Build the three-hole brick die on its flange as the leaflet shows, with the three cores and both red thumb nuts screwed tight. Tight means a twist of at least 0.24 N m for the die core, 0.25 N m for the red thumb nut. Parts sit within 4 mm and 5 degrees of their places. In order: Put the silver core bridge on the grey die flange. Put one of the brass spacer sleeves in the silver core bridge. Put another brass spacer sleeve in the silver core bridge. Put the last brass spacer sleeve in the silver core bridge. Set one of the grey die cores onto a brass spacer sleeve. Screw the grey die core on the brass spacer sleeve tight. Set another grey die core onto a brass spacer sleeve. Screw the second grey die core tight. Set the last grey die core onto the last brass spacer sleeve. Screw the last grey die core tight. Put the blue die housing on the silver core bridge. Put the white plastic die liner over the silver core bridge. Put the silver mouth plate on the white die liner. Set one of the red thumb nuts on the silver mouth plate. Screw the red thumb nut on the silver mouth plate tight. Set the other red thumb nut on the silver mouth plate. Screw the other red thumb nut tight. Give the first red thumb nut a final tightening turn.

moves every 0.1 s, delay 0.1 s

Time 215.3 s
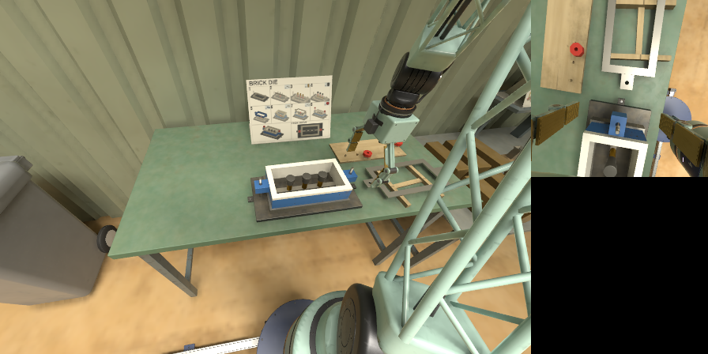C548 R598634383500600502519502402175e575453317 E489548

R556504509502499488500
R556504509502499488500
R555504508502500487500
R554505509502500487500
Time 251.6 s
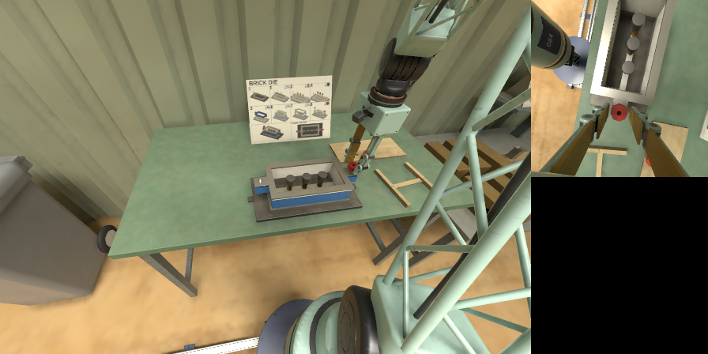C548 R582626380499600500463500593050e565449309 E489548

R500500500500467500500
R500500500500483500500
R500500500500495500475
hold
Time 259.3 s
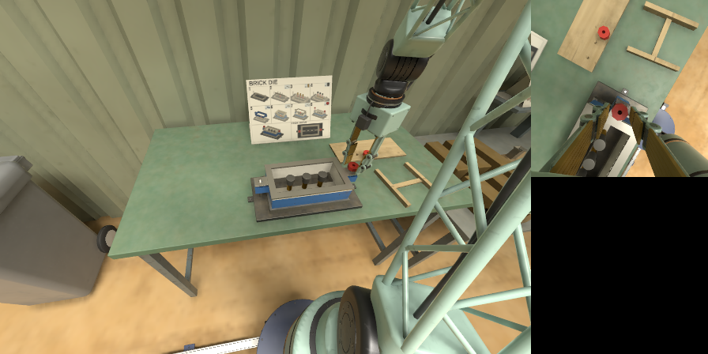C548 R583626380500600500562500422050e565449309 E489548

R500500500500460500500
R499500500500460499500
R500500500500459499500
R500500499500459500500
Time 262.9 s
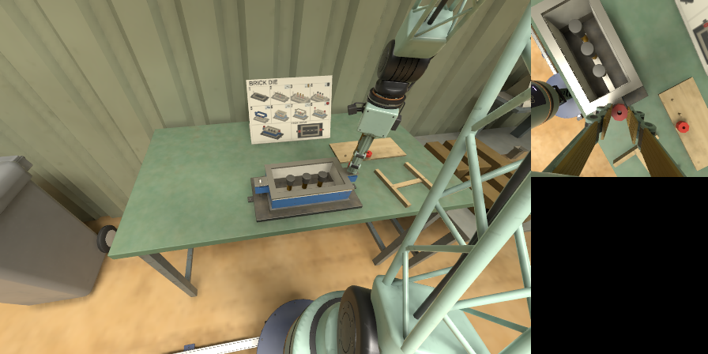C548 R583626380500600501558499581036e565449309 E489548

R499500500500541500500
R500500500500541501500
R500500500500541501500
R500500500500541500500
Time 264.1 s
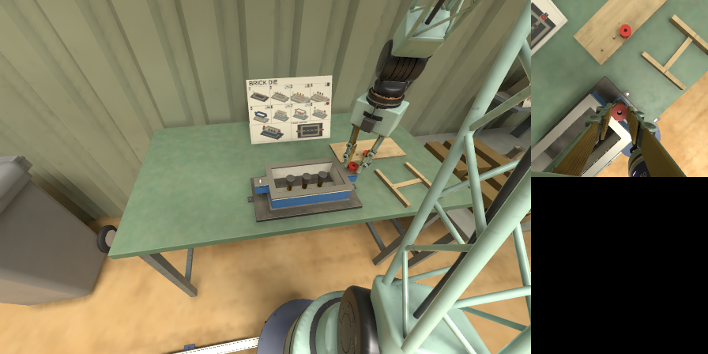C548 R583626380501600499562499422036e565449310 E489548

R500500500500541500500
R500500500500541500500
R500500500500541500500
R499500500500541500500
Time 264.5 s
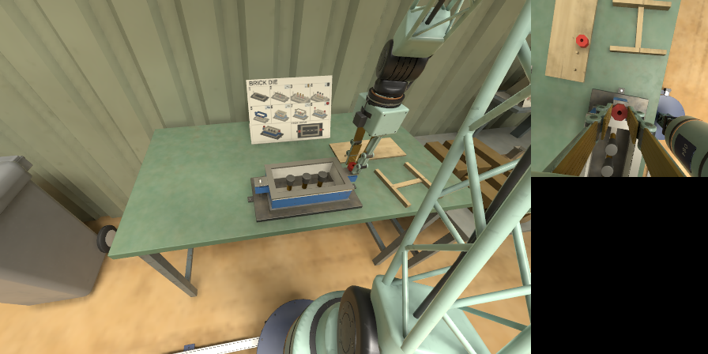C548 R583626380500600499505499400036e565449310 E489548

R499500500500541500500
R499500500500541500500
R500500500500541500500
R500500500500541500500
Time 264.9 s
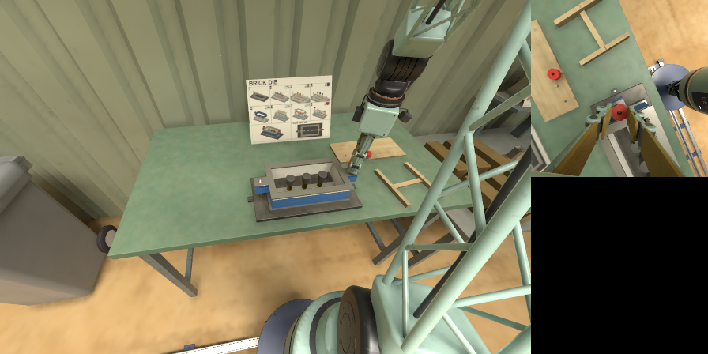C548 R583627380500600499447499415036e565449310 E489548

R499500500500541500500
R499500500500540500500
R499500500500541500500
R499500500500541500500
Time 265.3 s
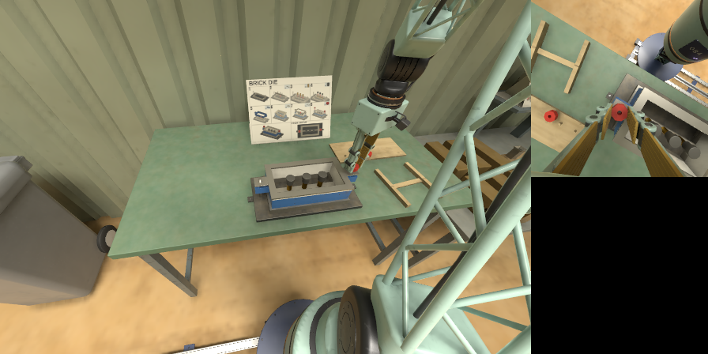C548 R583627380499600499408499462036e565449310 E489548

R499500500500540500500
R499500500500529500500
hold
R499500500500502500500
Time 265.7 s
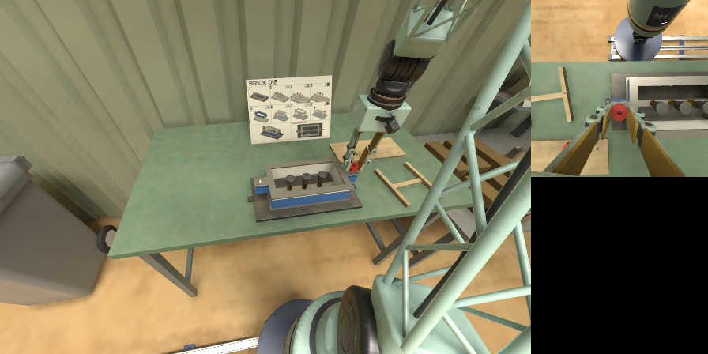C548 R583627380499600500400499502036e565449310 E489548

hold
R500500500500500500500
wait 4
R499500500500499500514
hold
R499500500500499500500
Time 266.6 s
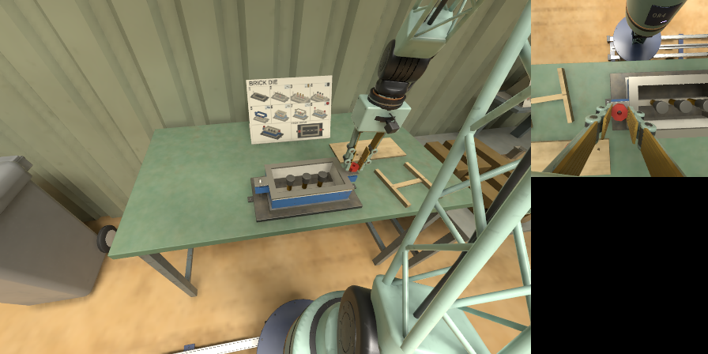C548 R583627380499600500400499502038e565449310 E489548

R499500500500496500500
R500500500500482500500
R500500500500468500500
R500500500500460500500
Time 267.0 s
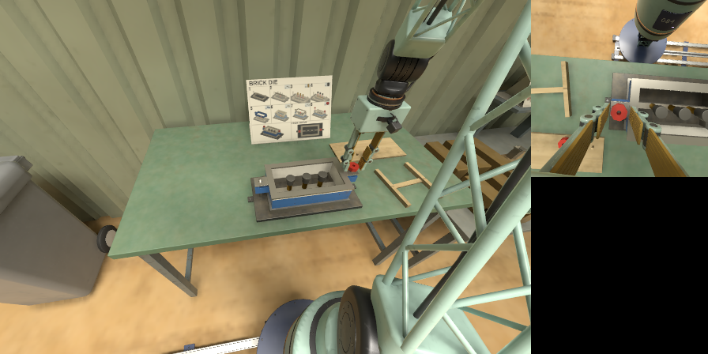C548 R582627380499600499403499477050e565449310 E489548

R500500500500458500500
R500500500500458500500
R500500500500458500500
R500500500500458500500
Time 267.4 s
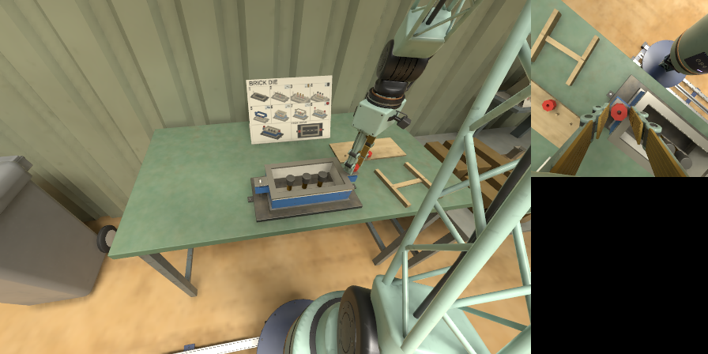C548 R582627380500600499435499424050e565449310 E489548

R500500500500458500500
R500500500500459500500
R500500500500459500500
R500500500500458500500
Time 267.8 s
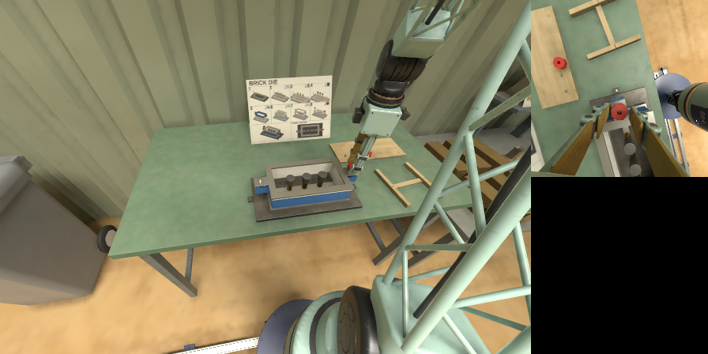C548 R582627380500600499492499400050e565449310 E489548

R500500500500458500500
R500500500500458500500
R501500500500459500500
R501500500500459500500
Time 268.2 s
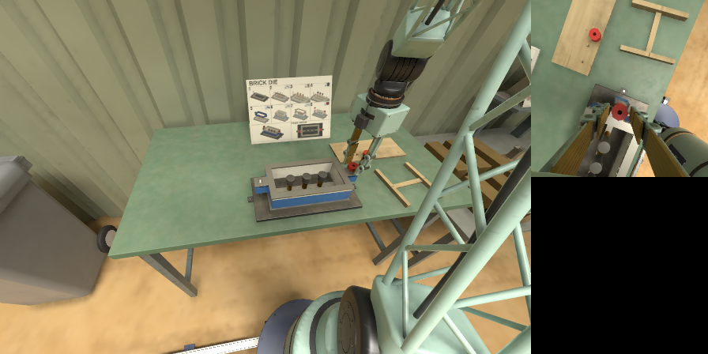C548 R583627380500600500552500415050e565449309 E489548

R500500500500460500500
R499500500500460500500
R500500500500461500500
R500500500500461500500
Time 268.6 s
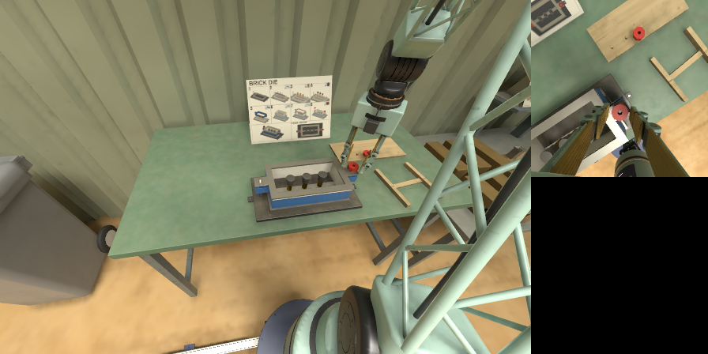C548 R583627380500600500591500459050e565449309 E489548

R500500500500460500500
R500500500500460500500
R500500500500460500500
R500500500500461500500
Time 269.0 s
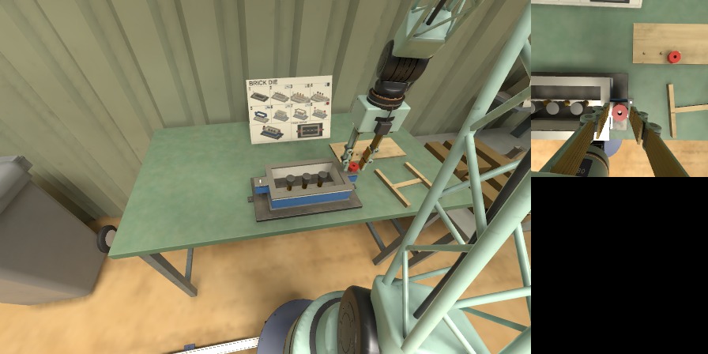C548 R583627380500600500598500518050e565449309 E489548

R500500500500461500500
R500500500500460500500
R500500500500460500500
R500500500500461500500
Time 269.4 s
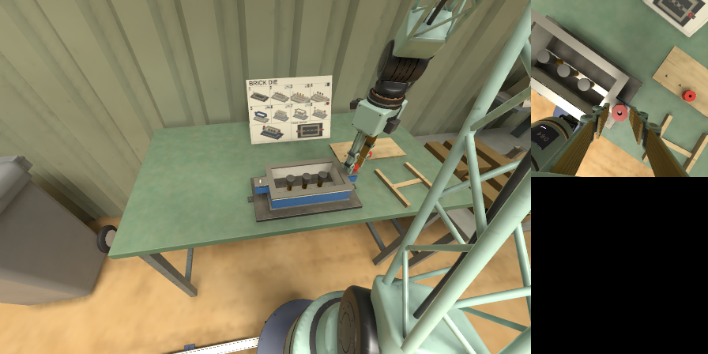C548 R583627380500600500571500570050e565449309 E489548

R500500500500461500500
R500500500501460500500
R500500500501460500500
R500500500500465500500
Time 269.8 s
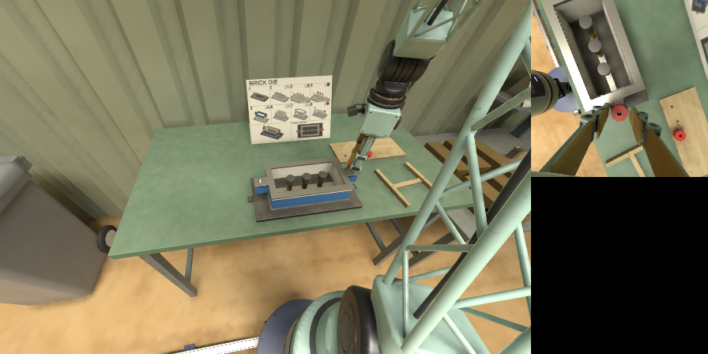C548 R582627380499600501519499598050e565449309 E489548

R500500500500480500500
R500500500500494500475
hold
hold
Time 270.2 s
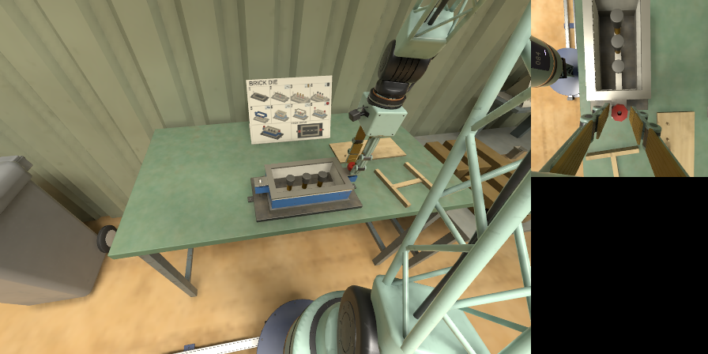C548 R582627380499600501501499600049e565449309 E489548

hold
R500500500500506500500
R500500500500521500500
R500500500500535500500
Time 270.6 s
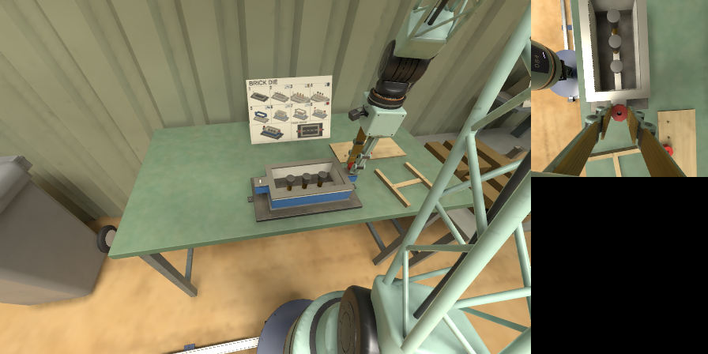C548 R582627380499600501515499599036e565449309 E489548

R500500500500541500500
R500500500500541500500
R500500500500541500500
R500500500500541500500
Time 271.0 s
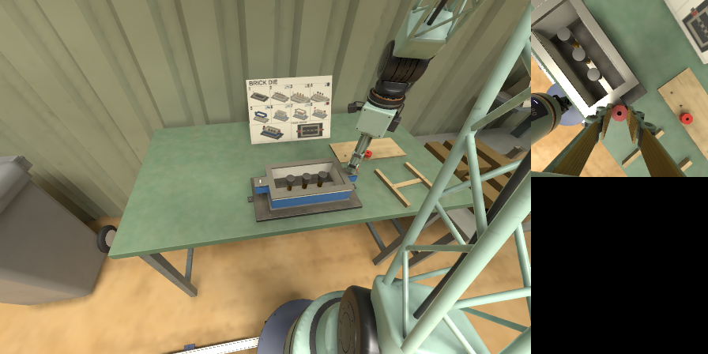C548 R583627380500600501569499572036e565449309 E489548

R500500500500541500500
R500500500500541500500
R500500499500541500500
R500500499500541500500
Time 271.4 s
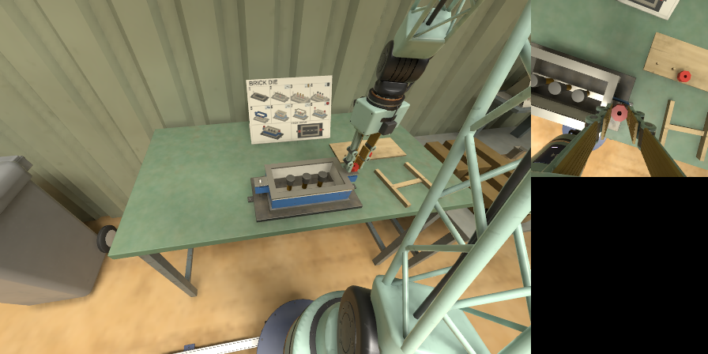C548 R583627380501600501598499519036e565449309 E489548

R500500499500541500500
R500500499500542500500
R499500499500541500500
R499500499500541500500
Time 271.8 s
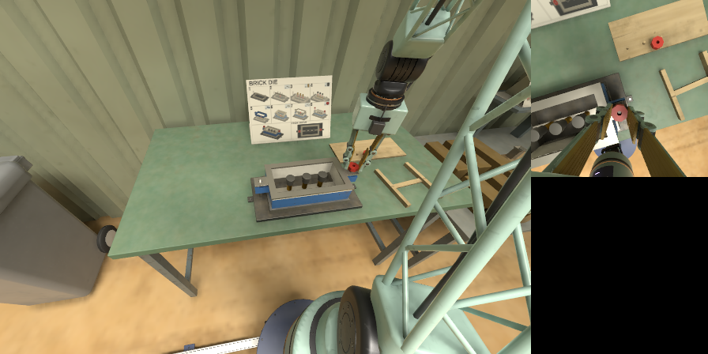C548 R583627380501600500591499458036e564449309 E489548

R499500499500541500500
R499501499500542500500
R499501499500541500500
R499501499500541500500
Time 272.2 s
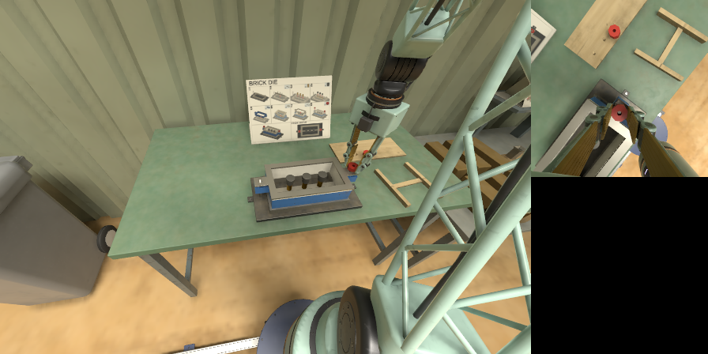C548 R583627380501600500550499413036e565449310 E489548

R499501500500541500500
R498501500500542500500
R498501500500541500500
R498501500500541501500
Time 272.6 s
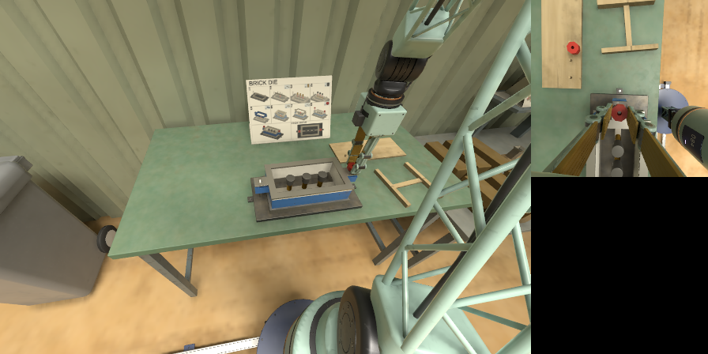C548 R583627380501600499490499400036e565449310 E489548

R498501500500541501500
R498501500500541501500
R498501501501541500500
R498501501501542500500
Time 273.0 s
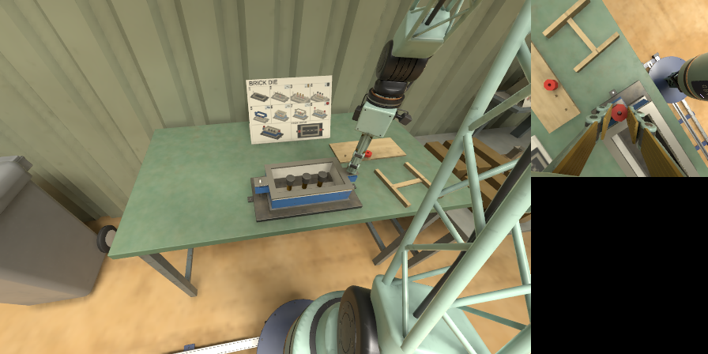C548 R583627380500600499434499425036e565449310 E489548

R498501501501542501500
R499501501501541501500
R499501501501541501500
R499501501500536500500
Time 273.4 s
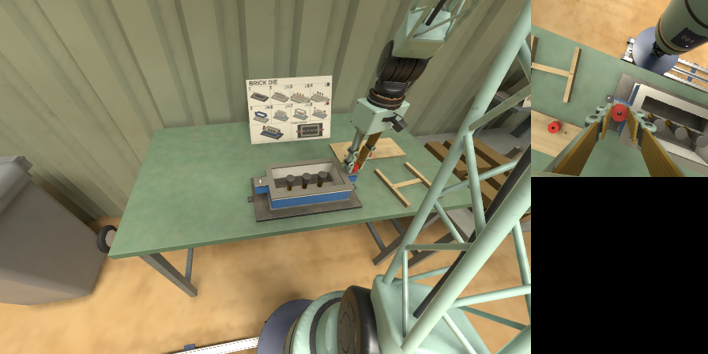C548 R583627380500600499403500477036e565449310 E489548

R499501501500521500500
hold
hold
R500500500500500500500
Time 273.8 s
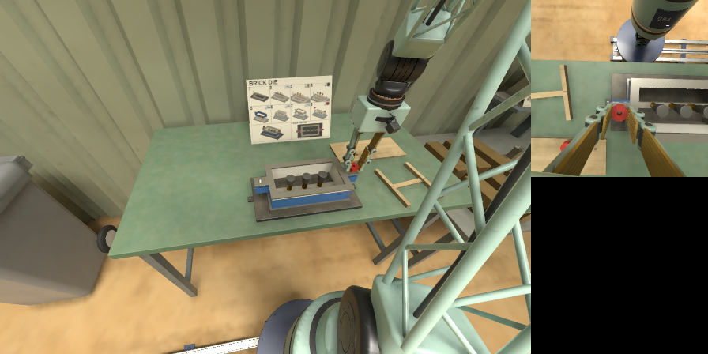C548 R583627380500600499400500496036e565449310 E489548

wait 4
R500500501500500500517
R499500501501500500500
hold
R500498500500499500500
R500490500500498500500
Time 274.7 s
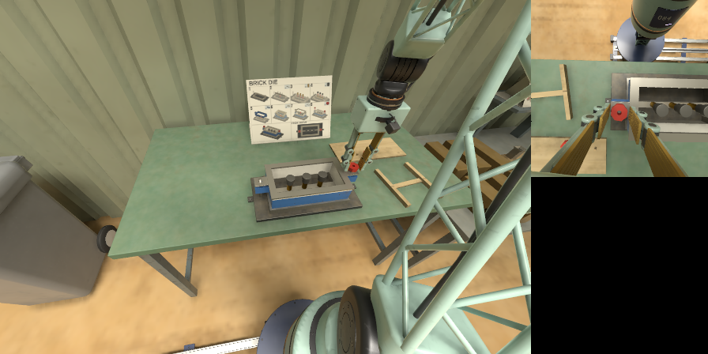C548 R583627380500600500400500496053e565449310 E489548

R501481501500496500500
R503479503501490500500
R506485508502485500515
R509491511503483499500
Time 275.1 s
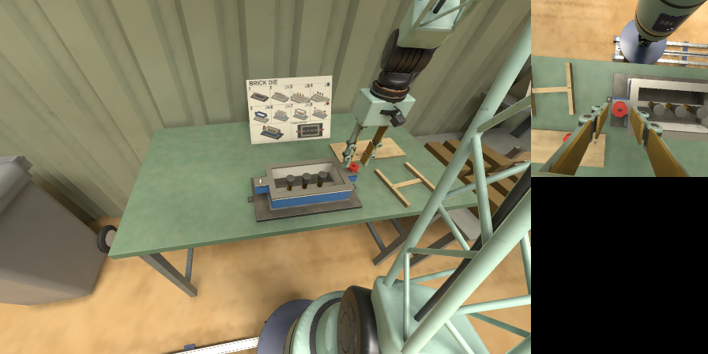C548 R583620381500600501401500485053e564447304 E489548

R511496514504482498500
R514500516506482497500
R516502519506483496500
R516504519506483496500
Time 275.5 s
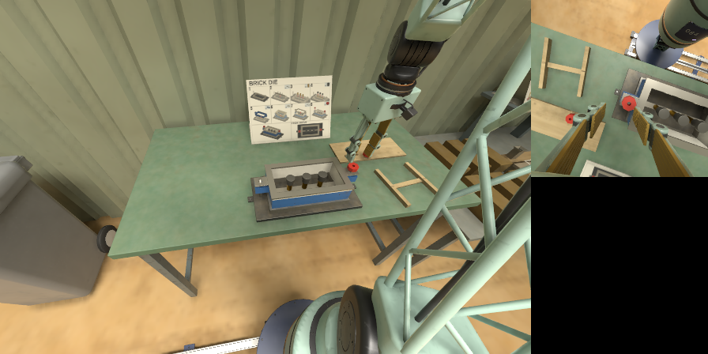C548 R589618387502600507409504460068e566447304 E489548

R516505520506482496500
R517504520506482495500
R517504520505483495500
R517504520503483495500
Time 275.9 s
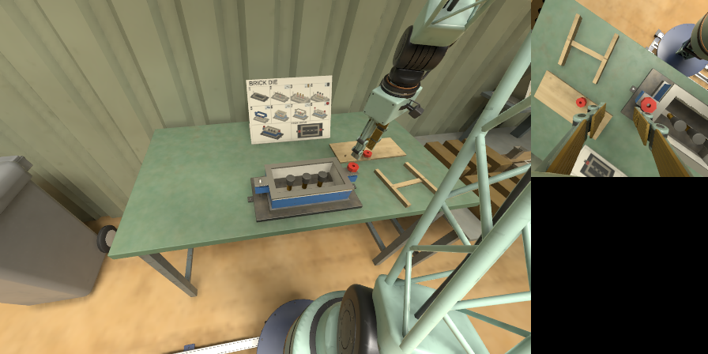C548 R595620396504599515423513437068e569449308 E489548

R518505520502482495500
R518505520502482495500
R518504519501482495500
R518504520500482496500
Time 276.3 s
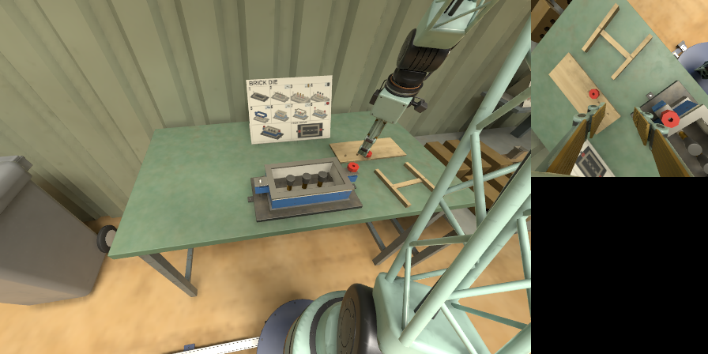C548 R603622404505598518443518419068e573452315 E489548

R518505521498483496500
R517506520497483497500
R516505520496483498500
R516505519495483499500
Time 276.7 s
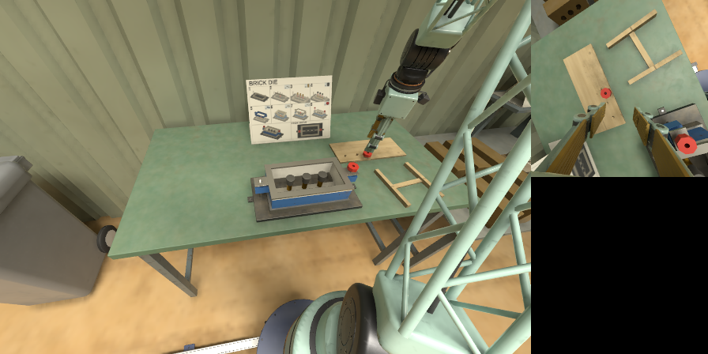C548 R610624413504599515468516407068e578457324 E489548

R514506519494483499500
R513508518494483500500
R512510516494483500500
R511515514495482500500
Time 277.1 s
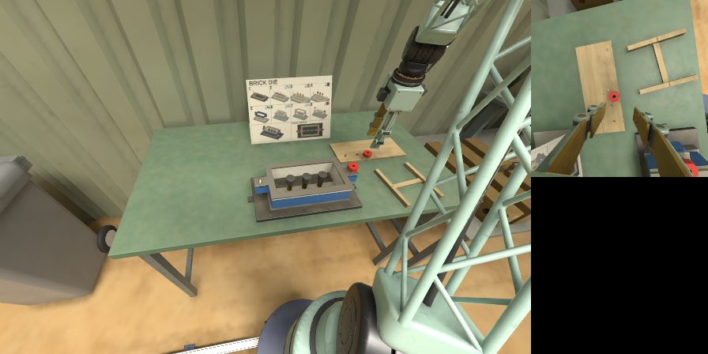C548 R616627421501600506493506400068e584464335 E489548

R509518513496482500500
R507522510497482500500
R505524508498483500500
R503523504500486500500
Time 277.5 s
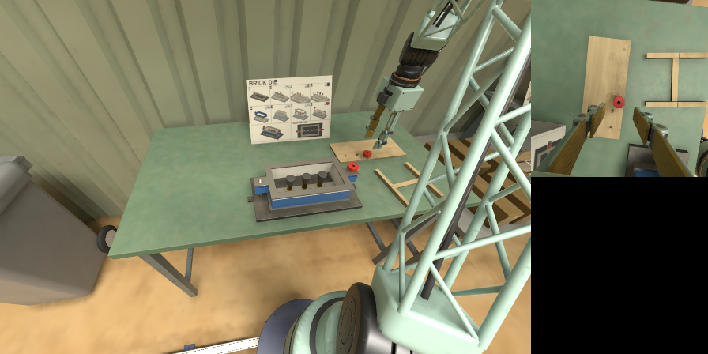C548 R620635426499600499520500402068e588473345 E489548

R502519502501490500500
R500510500501495500500
R500503500
hold
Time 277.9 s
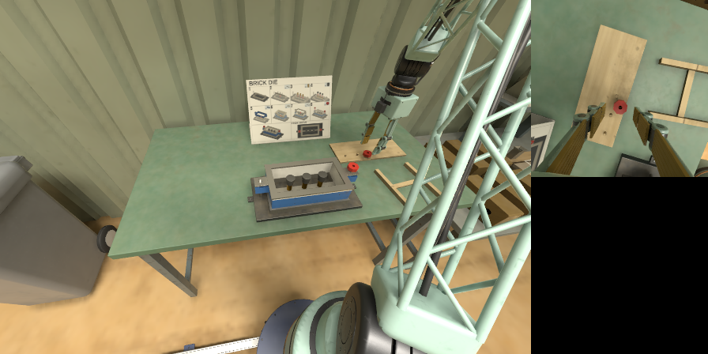C548 R620642426499600499533500405068e589475348 E489548

hold
R501511500500500499500
R503520499501501499500
R502523500501501499500
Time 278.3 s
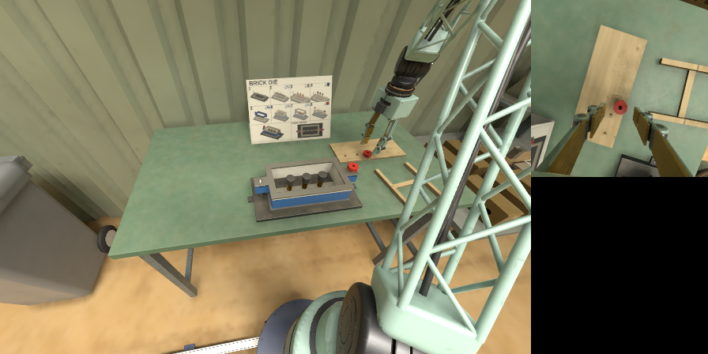C548 R621644426500600499532500405068e590477350 E489548

R501516499
R499509500
hold
R500499500
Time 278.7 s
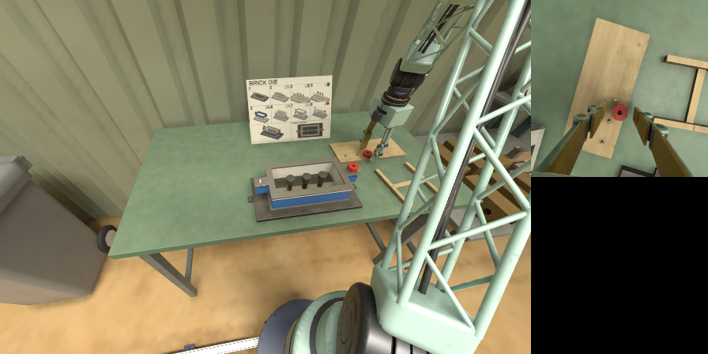C548 R621651426500600500532500405068e591479352 E489548

R501500500500500500460
R500501500500500500460
R500500500500500500460
R500500500500500500463
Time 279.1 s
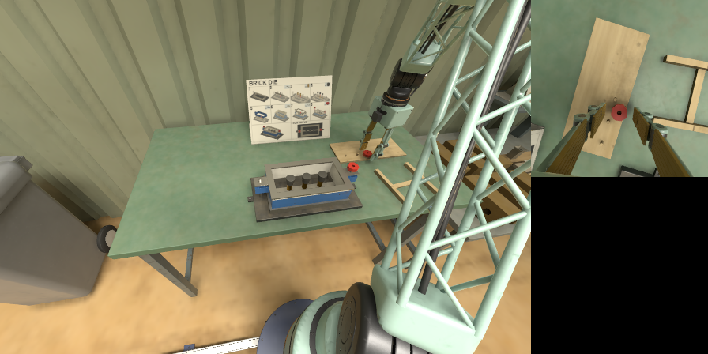C548 R621651426500600500532500405055e591479352 E489548

hold
hold
hold
hold
R499486500500498500500
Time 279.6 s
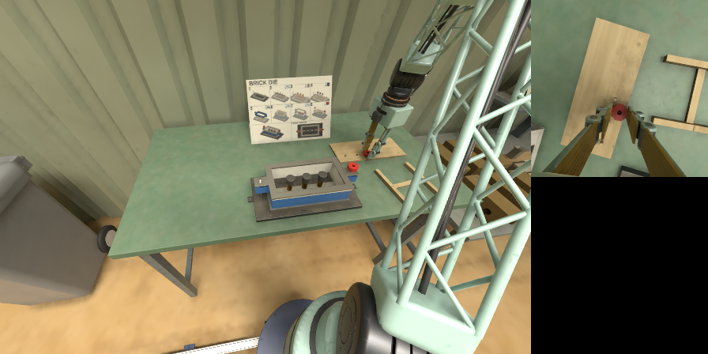C548 R621651426500600500532500405036e591479352 E489548

R497472499500495500500
R490460496500489500500
R482460494500485500500
R469465489499482500500
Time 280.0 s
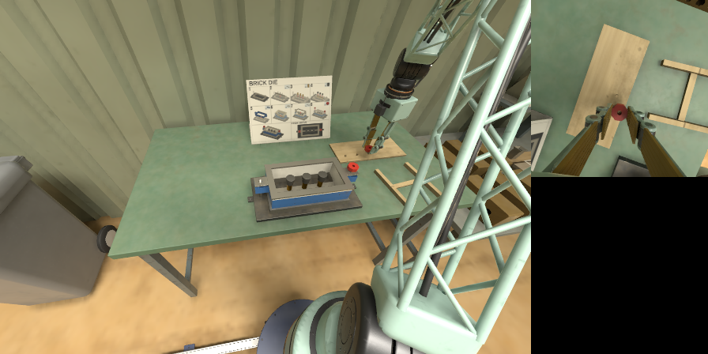C548 R619638425501600501542501409036e586470343 E489548

R460474486499482500500
R453485483498483500500
R450490482498484501500
R449494482499485502500
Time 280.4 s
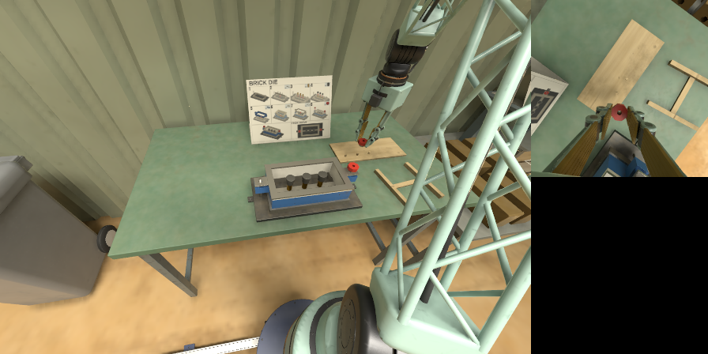C548 R601628419502600502564500423036e574462334 E489548

R448495480499485502500
R448496479499485502500
R449496479498485502500
R450496478498485502500
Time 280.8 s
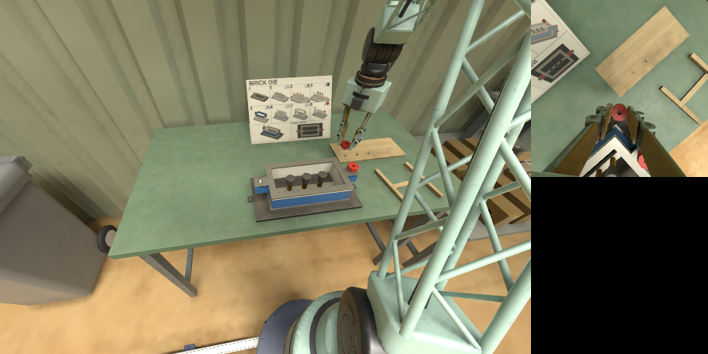C548 R580626411502600502579499439036e562456327 E489548

R450496477498485502500
R450496476499485502500
R450496476499485502500
R450496475499486502500
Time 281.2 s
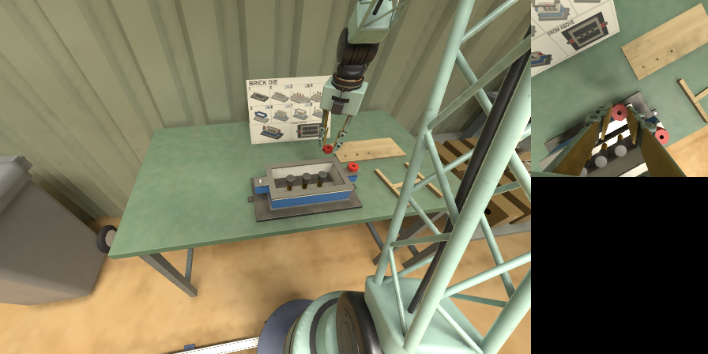C548 R558624401502600502591499459036e552452318 E489548

R451496475498486503500
R451495476498486503500
R450496476498487502500
R450496476498488502500
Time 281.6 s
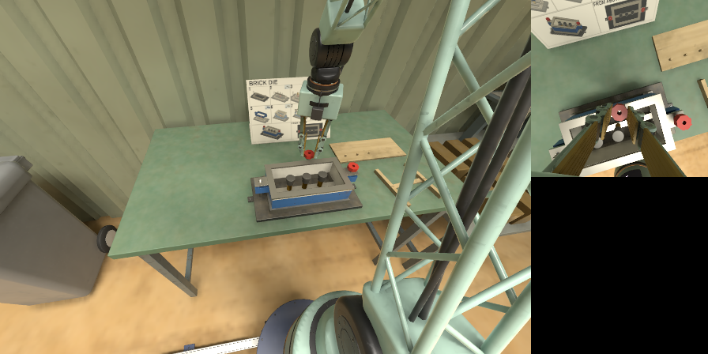C548 R538622391502600502598498478036e543449310 E489548

R450496477499488502500
R450496478498489503500
R449496477498490503500
R450496478498490503500
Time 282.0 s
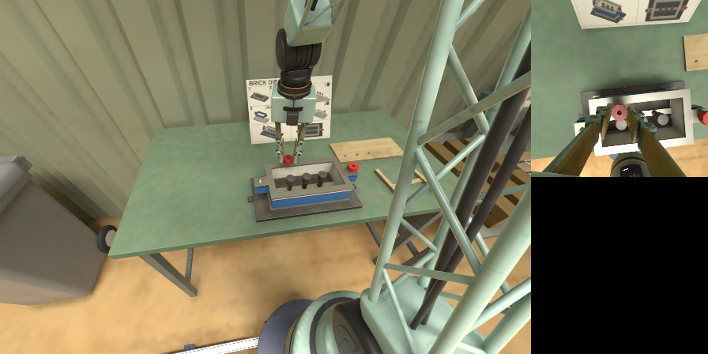C548 R516620381502600502600498495036e535447303 E489548

R452497479499490503500
R461501484499492503500
R472505488498495503500
R486505493
